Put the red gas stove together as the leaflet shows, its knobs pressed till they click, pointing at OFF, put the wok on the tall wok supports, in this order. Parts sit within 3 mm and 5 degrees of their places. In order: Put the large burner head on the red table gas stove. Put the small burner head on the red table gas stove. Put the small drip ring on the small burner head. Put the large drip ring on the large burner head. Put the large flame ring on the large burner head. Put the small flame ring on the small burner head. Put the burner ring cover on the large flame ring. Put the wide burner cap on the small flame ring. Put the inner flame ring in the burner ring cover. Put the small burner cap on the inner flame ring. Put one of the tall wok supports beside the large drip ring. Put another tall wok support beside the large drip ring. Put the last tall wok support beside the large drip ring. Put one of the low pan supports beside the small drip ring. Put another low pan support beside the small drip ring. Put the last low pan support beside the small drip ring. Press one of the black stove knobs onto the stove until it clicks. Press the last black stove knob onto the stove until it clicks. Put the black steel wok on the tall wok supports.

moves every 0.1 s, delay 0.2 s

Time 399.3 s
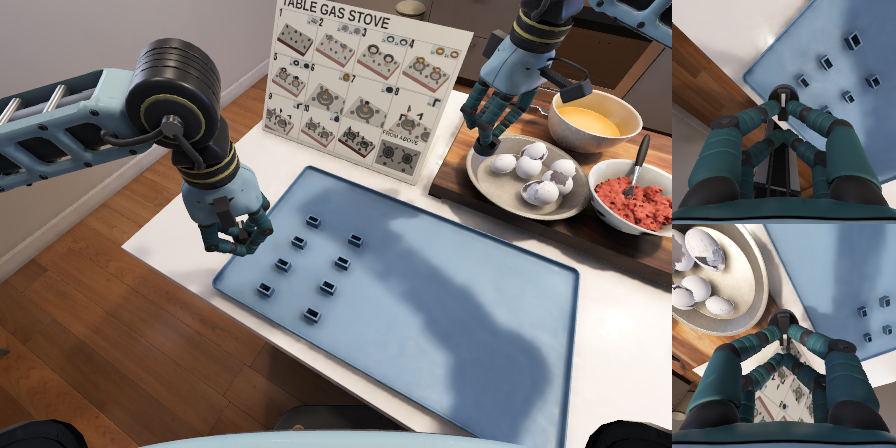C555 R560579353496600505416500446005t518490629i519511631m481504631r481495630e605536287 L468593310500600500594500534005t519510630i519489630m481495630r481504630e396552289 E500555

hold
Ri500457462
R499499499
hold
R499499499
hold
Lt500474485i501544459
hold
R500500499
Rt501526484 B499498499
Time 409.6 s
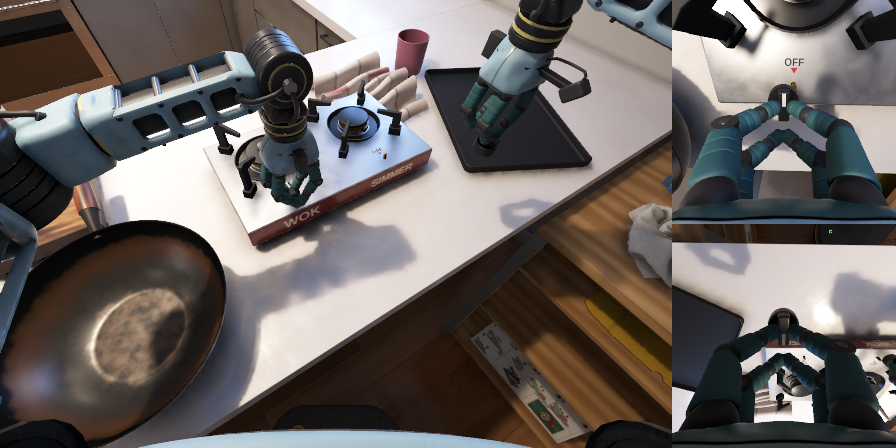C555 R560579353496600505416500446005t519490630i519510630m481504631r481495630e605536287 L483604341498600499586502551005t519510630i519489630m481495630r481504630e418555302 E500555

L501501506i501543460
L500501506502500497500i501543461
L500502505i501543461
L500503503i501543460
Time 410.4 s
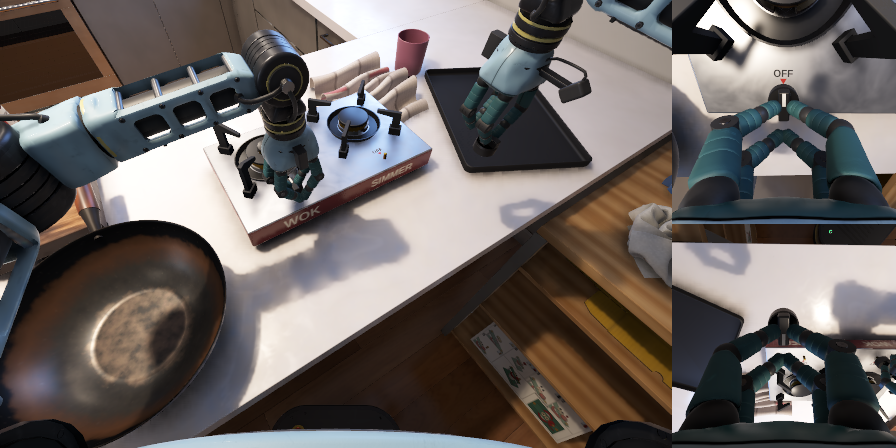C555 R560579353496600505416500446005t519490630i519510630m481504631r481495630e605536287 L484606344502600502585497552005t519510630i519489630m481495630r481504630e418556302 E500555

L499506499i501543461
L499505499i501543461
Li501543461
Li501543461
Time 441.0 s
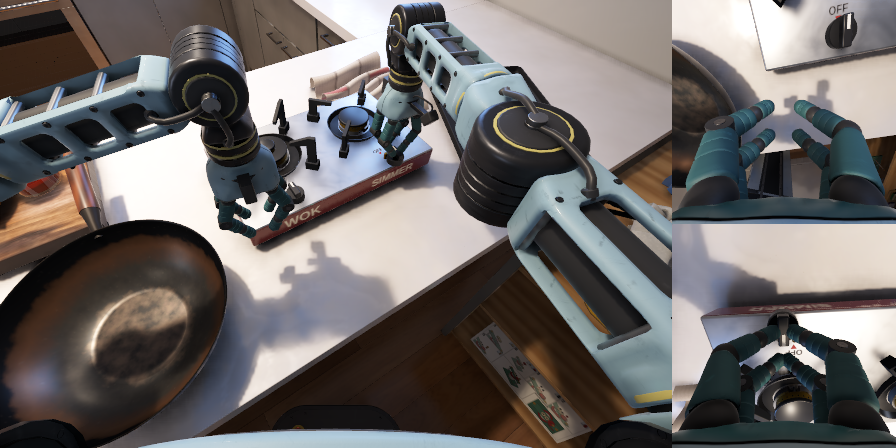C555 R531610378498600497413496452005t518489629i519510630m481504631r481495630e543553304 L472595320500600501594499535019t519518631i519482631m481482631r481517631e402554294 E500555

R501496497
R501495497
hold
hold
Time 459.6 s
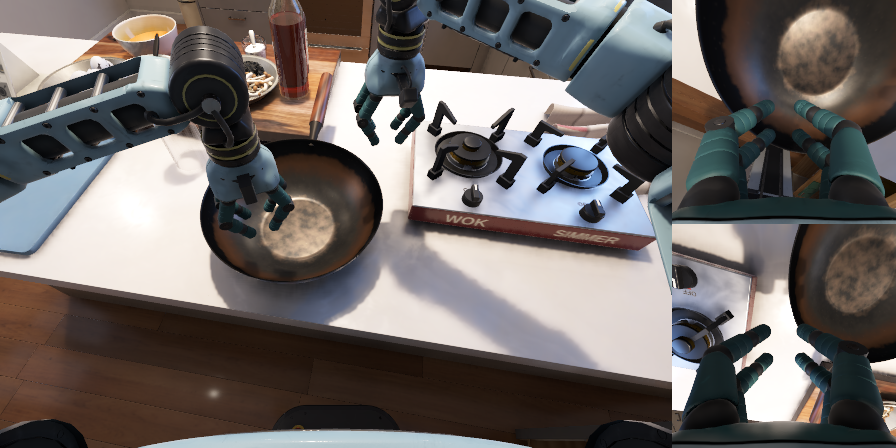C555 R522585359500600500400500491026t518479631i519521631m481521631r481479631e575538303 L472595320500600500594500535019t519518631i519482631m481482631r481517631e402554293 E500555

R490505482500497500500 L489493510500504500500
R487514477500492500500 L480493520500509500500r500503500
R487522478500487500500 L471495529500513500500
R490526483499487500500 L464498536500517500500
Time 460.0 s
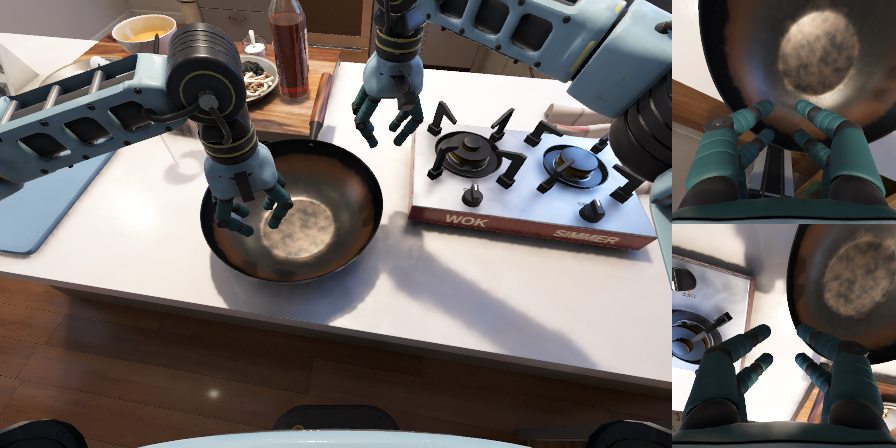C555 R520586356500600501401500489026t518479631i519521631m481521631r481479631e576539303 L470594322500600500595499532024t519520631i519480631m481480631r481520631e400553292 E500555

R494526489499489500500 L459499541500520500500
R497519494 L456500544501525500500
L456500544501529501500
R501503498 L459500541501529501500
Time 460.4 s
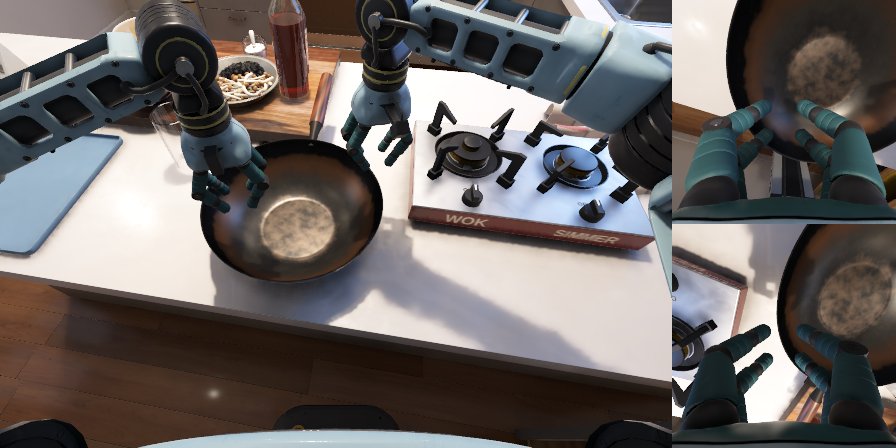C555 R518593352500600500403501477026t518479631i519521631m481521631r481479631e577541303 L461593332501600500599499517025t519521631i519480631m481479631r481521631e398553291 E500555

L464502536501526501500
L472506527501519501500
L481509519501513501500
L490508510
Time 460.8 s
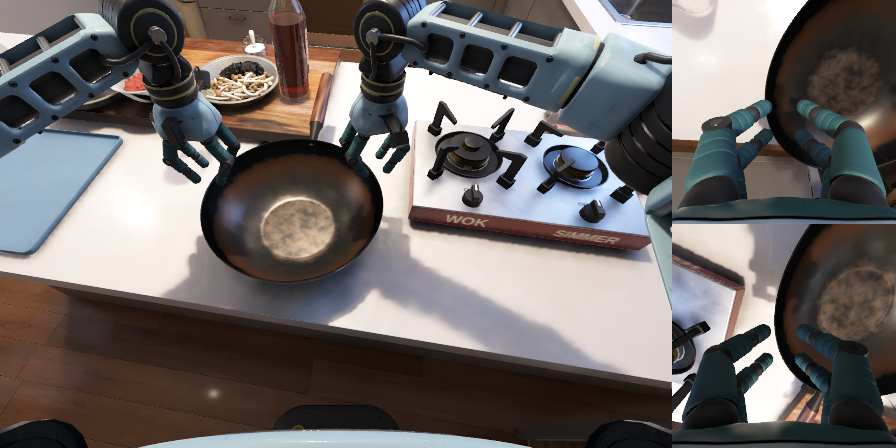C555 R517596351500600500403500474026t518479631i519521631m481521631r481479631e577542303 L448593346501600499599499487025t519521631i519479631m481479631r481521631e397553290 E500555

hold
L499501500501501500500
L500500499
hold
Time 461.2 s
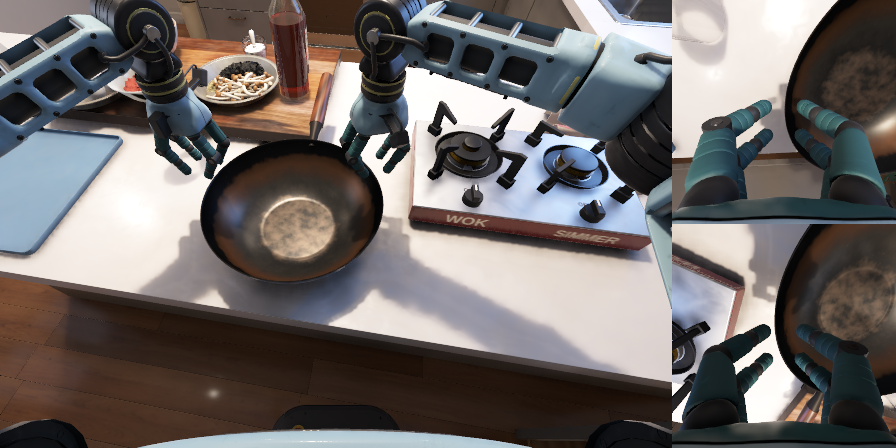C555 R517596351500600500403500474026t518479631i519521631m481521631r481479631e577542303 L443596351500600499597500476025t519521631i519479631m481479631r481521631e398553290 E500555

hold
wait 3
R501502498 L502502498
R502506497500499500500 L503505497
R504511496 L505511496
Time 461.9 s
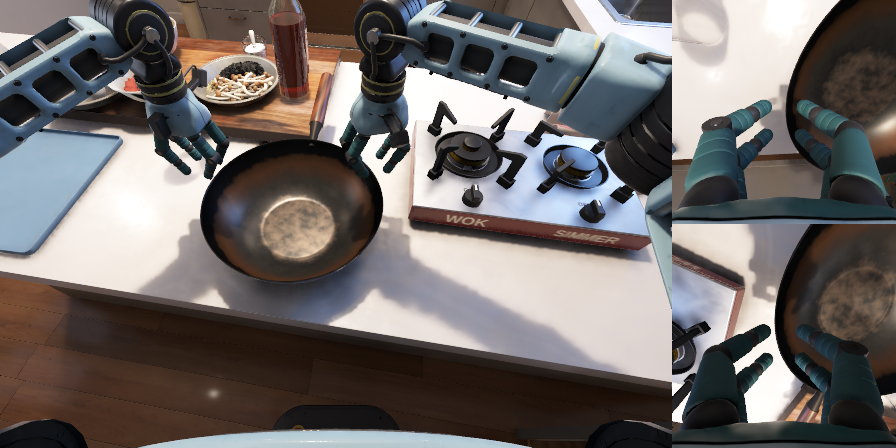C555 R517596351500600500403500474026t518479631i519521631m481521631r481479631e577542303 L443596351500600500597500475025t519521631i519479631m481479631r481521631e397553290 E500555

R506516496 L506516494
R506521496 L506521495
R505525497 L505524496
R503525497 L503524497
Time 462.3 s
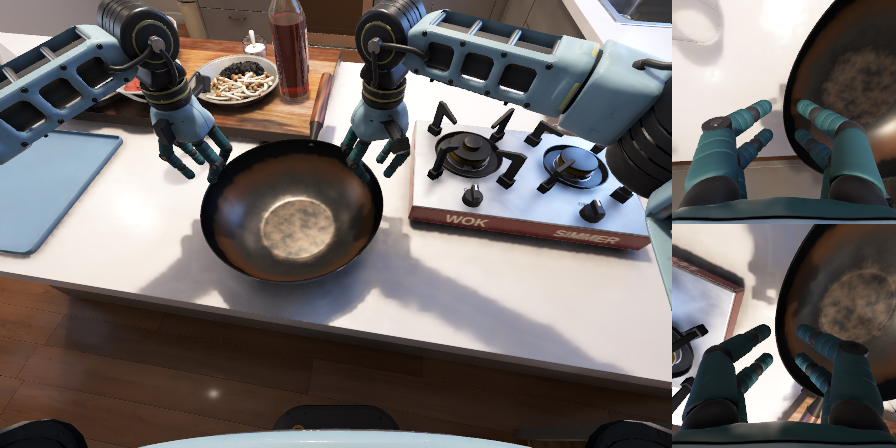C555 R518599351500600500404500474026t518479631i519521631m481521631r481479631e579544303 L444599350500600500597500476025t519521631i519479631m481479631r481521631e397554290 E500555

R501523498 L501522498
R501517499 L501517498
R500512498 L500512498
R501506499
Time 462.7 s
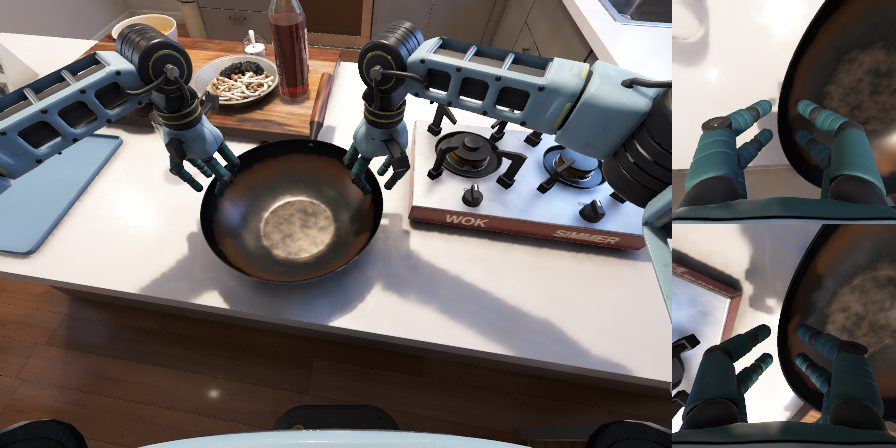C555 R519607350500600500404500474026t518479631i519521631m481521631r481479631e580547303 L445607349500600500597500475025t519521631i519479631m481479631r481521631e397557289 E500555

hold
L501500499
hold
hold
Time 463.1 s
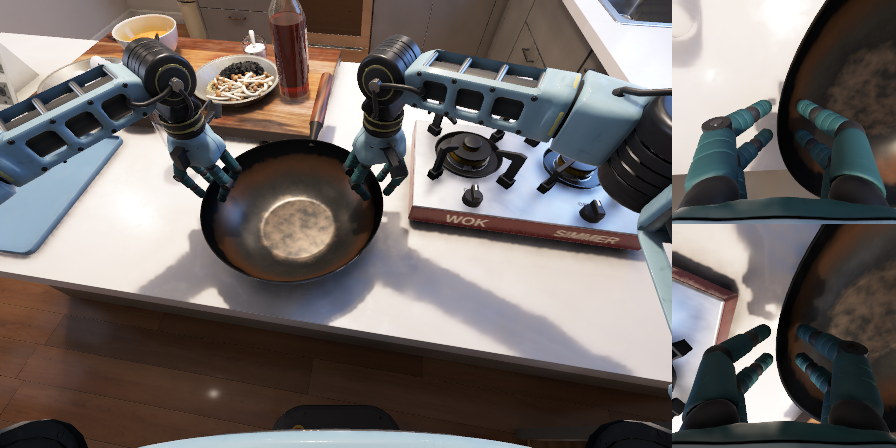C555 R519610350500600500404500474026t518479631i519521631m481521631r481479631e579549303 L445610349500600500597500475025t519521631i519479631m481479631r481521631e397558289 E500555

hold
Rt500505500i500496500m500495500r500505500 Lt500495500i500506500m500505500r500495500
hold
Rt500505500i500496500m500495500r500505500 Lt500495500i500506500m500505500
Rt500505500i500496500m500495500r500505500 Lt500495500i500506500m500505500r500495500
Rt500505500i500496500m500495500r500505500 Lt500495500i500506500m500505500r500495500
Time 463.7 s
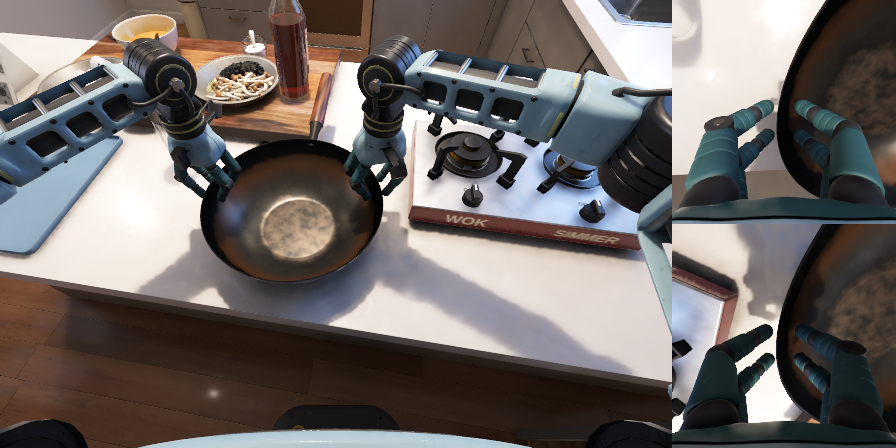C555 R519610350500600500404500474020t518482631i519518631m481518631r481482631e579549303 L445610349500600500597500475018t519518631i519483631m481482631r481518631e397558289 E500555

Rt500505500i500496500m500495500r500505500 Lt500495500i500506500m500505500
Rt500505500i500496500m500495500r500505500 Lt500495500i500506500m500505500r500495500
Rt500505500i500496500m500495500r500505500 Lt500495500i500506500m500505500r500495500
Rt500505500i500496500m500495500r500505500 Lt500499500m500505500r500495500
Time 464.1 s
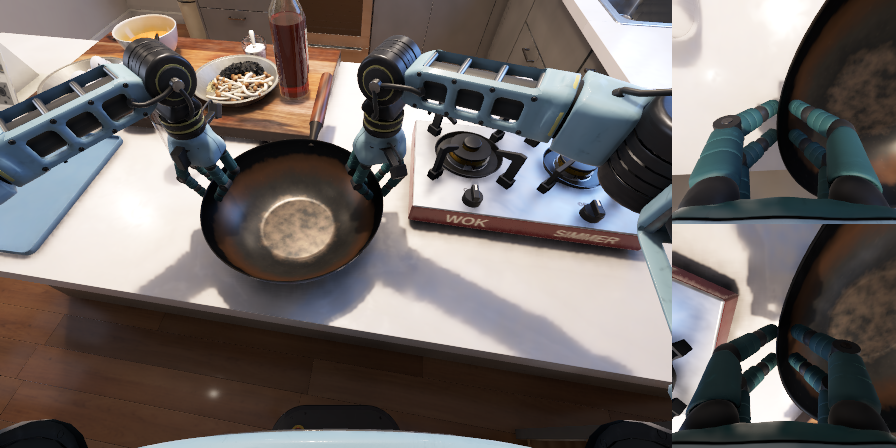C555 R519610350500600500404500474010t518488631i519514631m481512631r481488631e579549303 L445610349500600500597500475006t519512631i519489632m481488631r481513631e397558289 E500555

Rt500501500i500496501m500499500r500505500 Lt500500499i500501499m500505500r500495500
Ri500496500m500500499 Lt500492497i500511495m500509496r500491496
Ri500495500r500500499 Lt500479489i500529482m500526484r500474484
Rt500509496i500490495m500487494r500511494 Lt500470481i500541466m500539468r500461468
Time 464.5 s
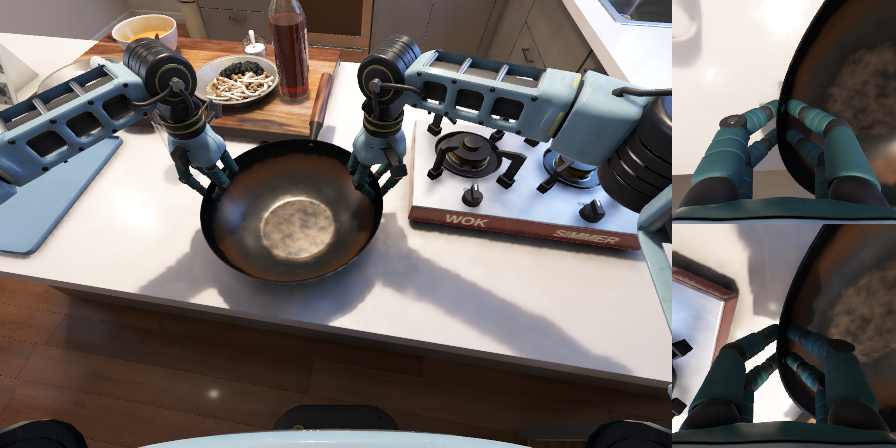C555 R519610350500600500404500473002t518492632i519510631m481510632r481492632e579549303 L445610349500600500597500475002t519510632i519493632m481492632r481509632e397558289 E500555

Rt500521488i500473483m500469482r500528481 Lt500469478i500543460m500541462r500459463
Rt500525485i500467476m500464476r500535475 Lr500460465
Rm500466477r500533476
Rt500526483i500466474m500463473r500536472 Lt500471480
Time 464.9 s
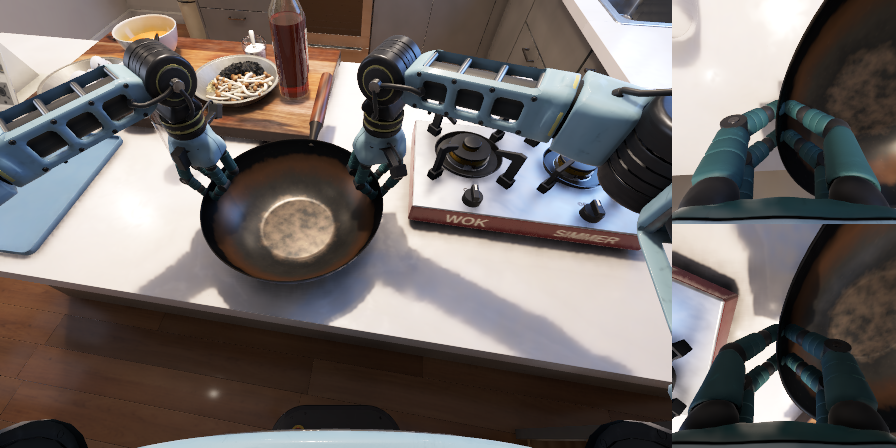C555 R519610350500600500404500473000t518493631i519507630m481508630r481494630e579549303 L445610349501600500597499475000t519507630i519495631m481494631r481506630e397559289 E500555

Rt500528482i500464472m500462471r500538469
R501499498500500500500t500528481i500464471m500461470r500539468
Rt500530478i500461466m500458465r500541463
Rt500531478i500460465m500458464r500542462
hold
R501498499
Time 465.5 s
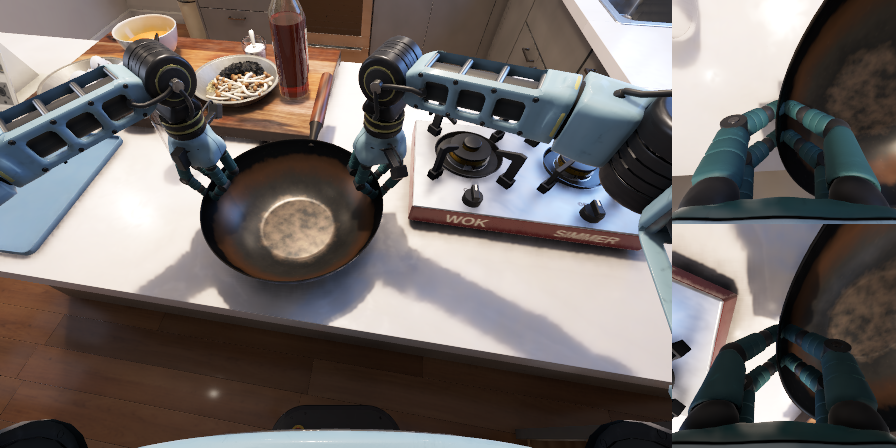C555 R519610350499600500404499473000t519494630i519506630m481507630r481495630e580549303 L445610349501600500597499475000t519507630i519495631m481494631r481506630e397559289 E500555

R501494499 L499494499
R501489499 L499489499
R501481498 L500481499
R501473497 L500473498
R501465497 L500464497
R501458497 L500457497
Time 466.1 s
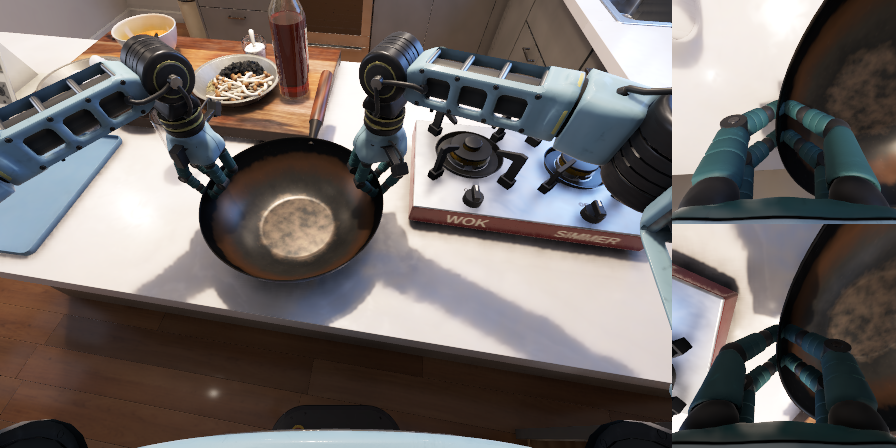C555 R519608350499600500404499473000t519494630i519506630m481507630r481495631e580548302 L445608349501600500597499475000t519507630i519495631m481494631r481506630e397558288 E500555

R501451498 L500450498
R501447498 L500446499
R502445498 L500444499
R502446498 L501445498t500471481i500543459m500541461r500461466e509473507
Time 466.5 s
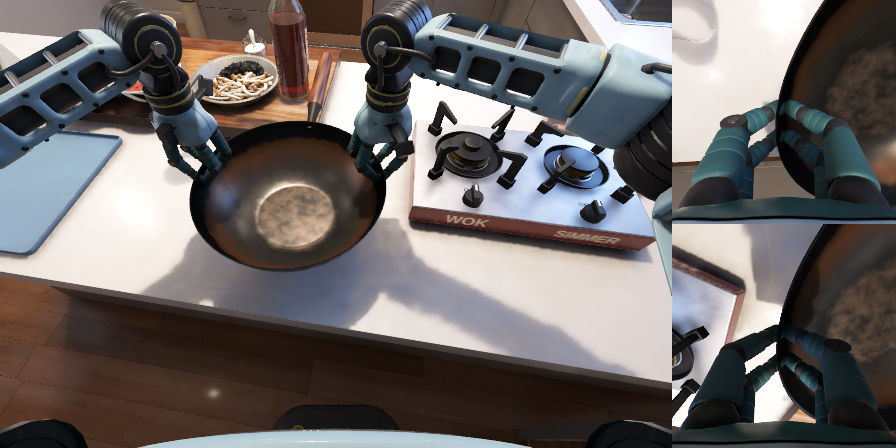C555 R519597350499600500404499473000t519494630i519506630m481507630r481495631e580543302 L445597349501600500597499475000t519507630i519495631m481494631r481506630e397554289 E500555

R502450497 L501449497e509470506
R502455496 L501454496e507469503
R503464491 L502463493500500501500e505472500
R505473487500501499500 L503471490500501501500e503476498
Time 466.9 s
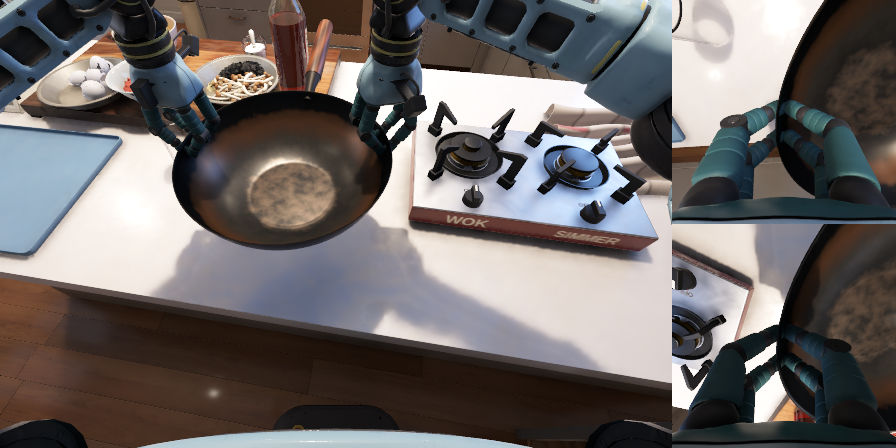C555 R519581350499600500404499473000t519494630i519506630m481507630r481495631e579536301 L445581349501600500597499475000t519507630i519495631m481494631r481506630e399547290 E500555

R506483484500502499500 L504481488e501482497
R506490484 L505488489500501501500e500488497
R505495487 L503494491e500492498
R503497492500501500500 Le501494499
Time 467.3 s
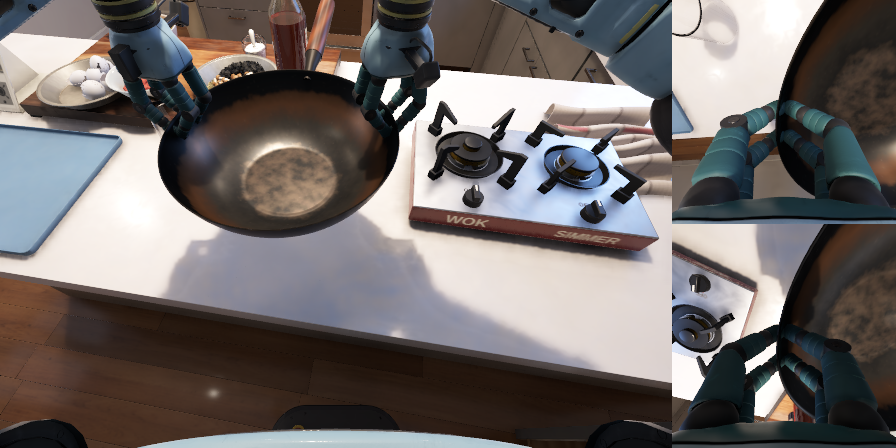C555 R520571347499600500403499474000t519494630i519506630m481507630r481495631e579532300 L446572347501600500597500475000t519507630i519495631m481494631r481506630e399539289 E500555

hold
hold
hold
hold
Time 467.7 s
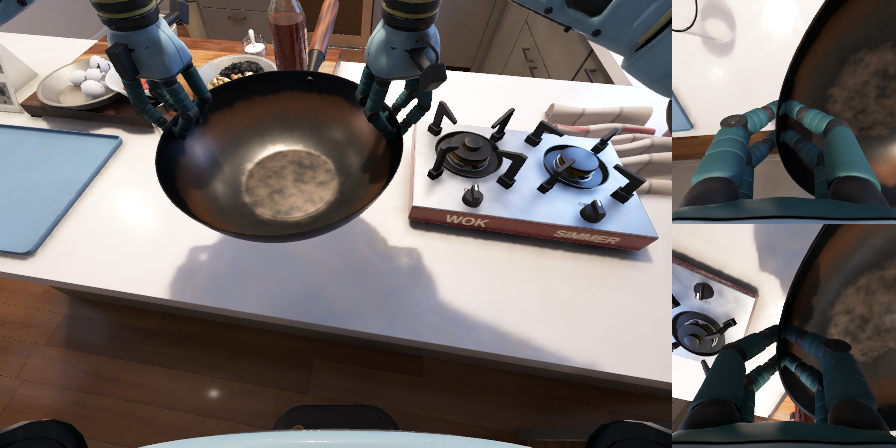C555 R520571344499600500403499475000t519494630i519506630m481507630r481495631e581532299 L446571345500600500596500474000t519507630i519495631m481494631r481506630e398537288 E500555

B502499497
B508497487
L501497499 B517493472
B525489457
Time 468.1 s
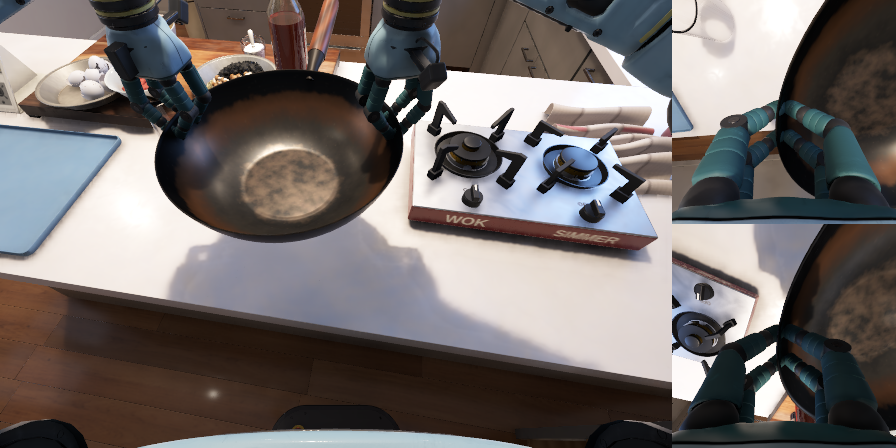C555 R521570345499600500403499475000t519494630i519506630m481507630r481495631e582532300 L446571345501600500596500474000t519507630i519495631m481494631r481506630e398537288 E500555

B532486445
B538483435
B542481428
Lt500472482m500541460r500461467 B544480425
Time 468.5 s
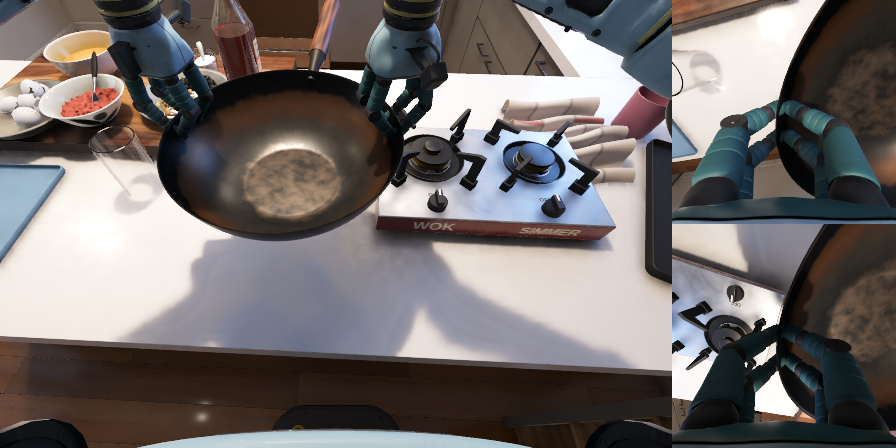C555 R521571345499600500403499476000t519494630i519506630m481507630r481495631e580532300 L447571346500600500596499474000t519507630i519495631m481494631r481506630e397537285 E500555

Ri500460464m500458465r500542460 B543480425
B541481428
B537483434
B532486444
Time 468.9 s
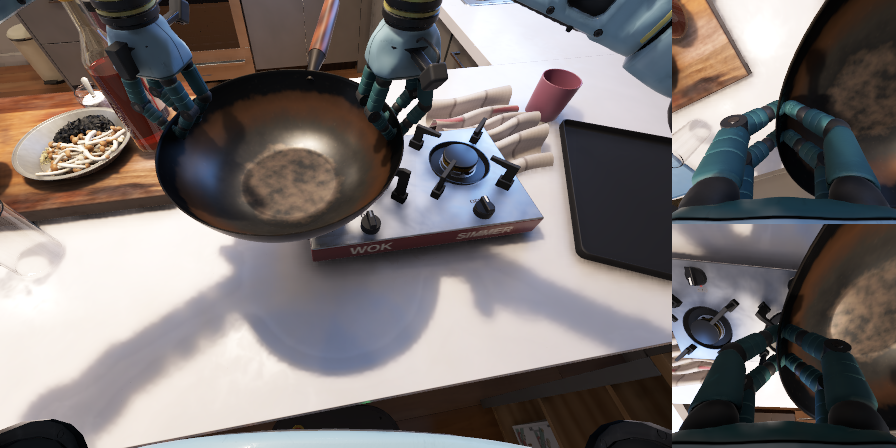C555 R521571344499600500403499475000t519494630i519506630m481507630r481495631e582532299 L446571345500600500596500474000t519507630i519495631m481494631r481506630e399536288 E500555

B526489457
B518493471
B508497486
hold
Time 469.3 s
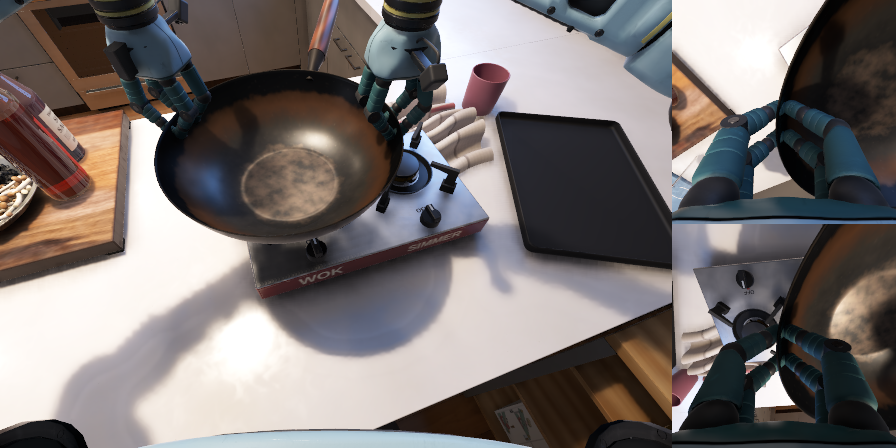C555 R520571344499600500403499475000t519494630i519506630m481507630r481495631e580532298 L446571345500600500596500474000t519507630i519495631m481494631r481506630e396536285 E500555

hold
hold
hold
hold
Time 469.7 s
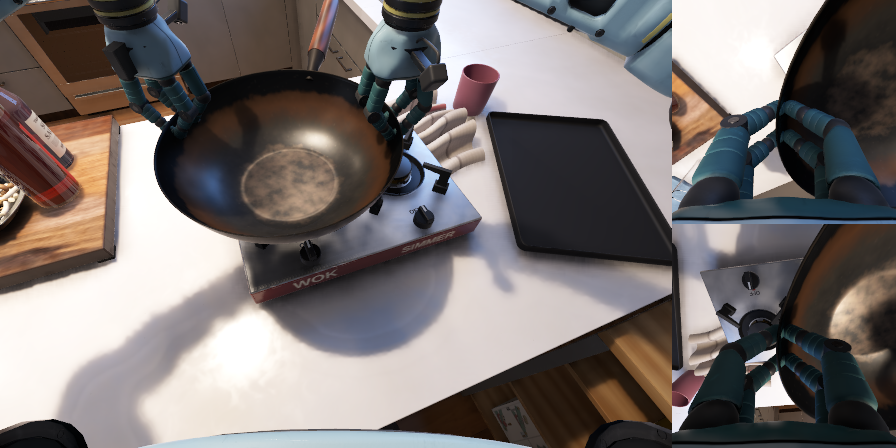C555 R521570344499600500403499475000t519494630i519506630m481507630r481495631e582532300 L446570345500600500597500474000t519507630i519495631m481494631r481506630e399537289 E500555

hold
hold
Li500543458m500542459
hold
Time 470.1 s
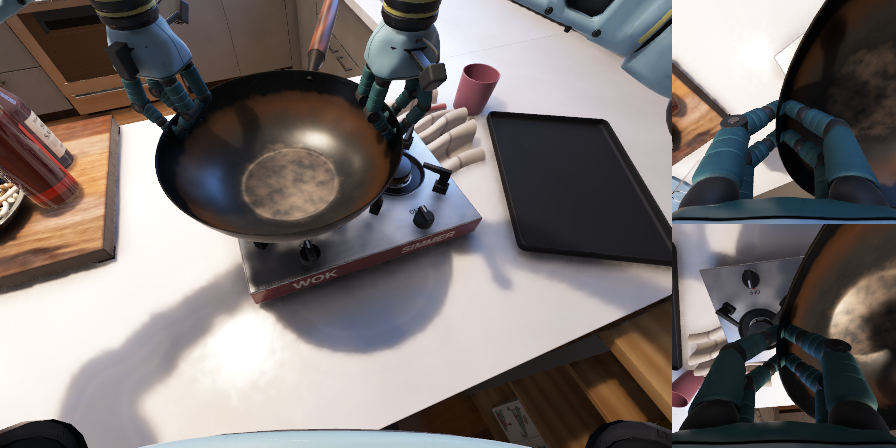C555 R520571344499600500403499476000t519494630i519506630m481507630r481495631e581532299 L446571345500600500597500474000t519507630i519495631m481494631r481506630e398537288 E500555

hold
R502498499
hold
hold
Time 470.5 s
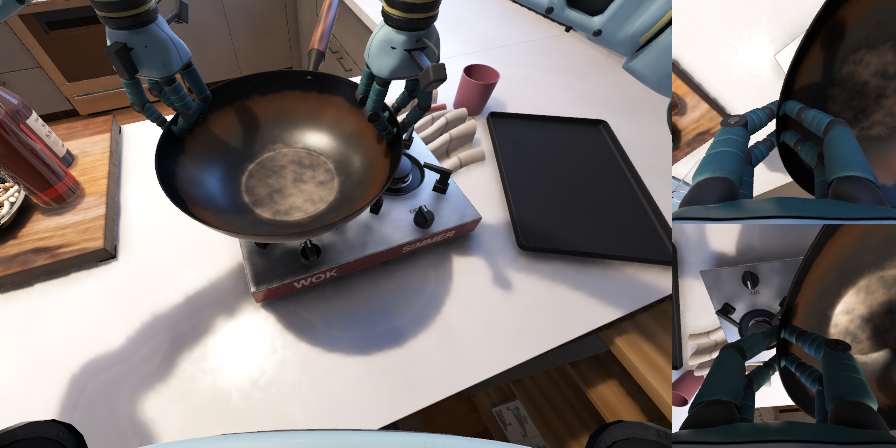C555 R520571345499600500403499476000t519494630i519506630m481507630r481495631e582532299 L446571345500600500596500474000t519507630i519495631m481494631r481506630e399537289 E500555

R500497501500500500500 L500497501500500500500
R498496505 L498497505
R496497511 L496497512
R495497517 L494497517
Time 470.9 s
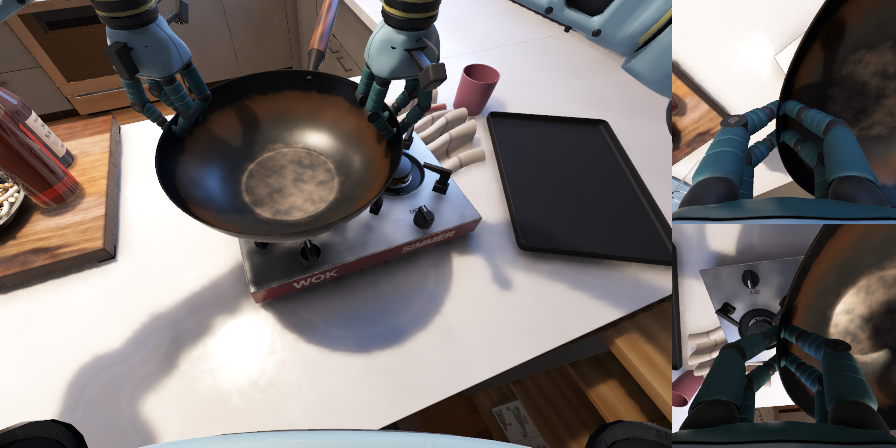C555 R520571345499600500403499476000t519494630i519506630m481507630r481495631e581532299 L446571346501600500596499474000t519507630i519495631m481494631r481506630e398537288 E500555

R494499520 L494499520
R494501520 L493501519
R495504514 L495505514t500473483m500542458
R497506508 L497506508
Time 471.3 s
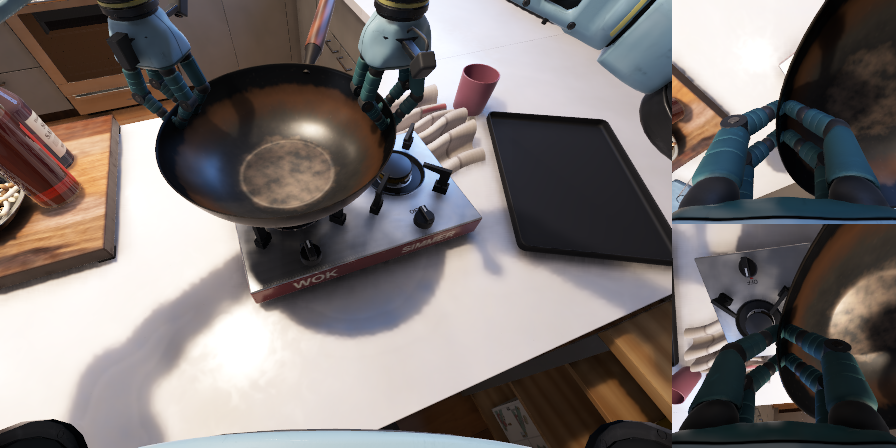C555 R519571351499600500403499475000t519494630i519506630m481507630r481495631e577532301 L444571352501600499596499474000t519507630i519495631m481494631r481506630e401537290 E500555

R500505502 L499505502
Rm500459466 L501501499
hold
hold
